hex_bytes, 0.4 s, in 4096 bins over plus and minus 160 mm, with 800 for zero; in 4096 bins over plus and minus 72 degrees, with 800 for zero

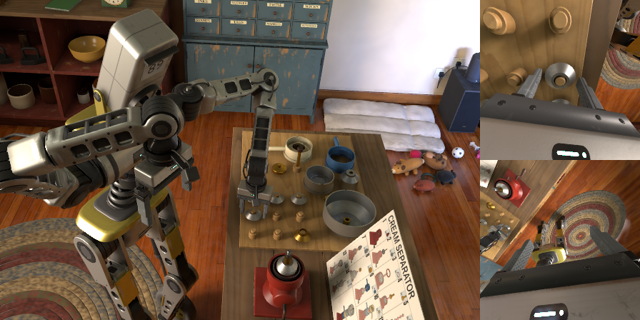R -119 706 675, 0 100 0, -57 0 -82, 110. L 95 1219 1126, 0 100 0, -97 0 25, 68. Base. Camera 2036, 3 66 75, 100 -4 0

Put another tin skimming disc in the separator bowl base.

800800800800800800000804800818800800800822800800800
